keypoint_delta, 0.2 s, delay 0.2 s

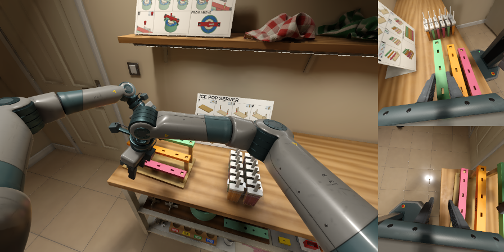R -198 466 337, -32 94 12, 34 0 94, 46. L -131 470 546, 58 79 -21, -34 0 -94, 33. Base. Head 14 37. Camera 1490, 0 60 80, 100 0 0

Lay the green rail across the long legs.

R512499504507499518494499480 L500500501493501487502502511 B500500500 E500501
